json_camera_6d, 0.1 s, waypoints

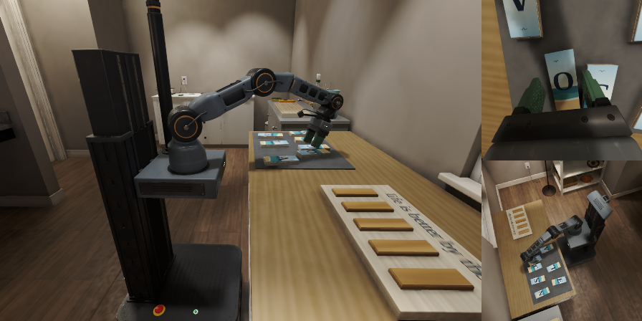R 316 -82 1016, -36 89 28, -20 -36 91, 64. Base. Camera 1183, -1 -93 -38
{"arm": {"position": [0.316, -0.082, 1.016], "rotation": [-0.911, -0.272, -0.309, -0.200, -0.365, 0.909], "gripper": 0.064}, "base": [0.000, 0.000, 0.000]}

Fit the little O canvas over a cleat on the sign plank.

{"arm": {"position": [0.316, -0.075, 1.016], "rotation": [-0.911, -0.273, -0.308, -0.198, -0.365, 0.910], "gripper": 0.064}, "base": [0.000, 0.000, 0.000]}
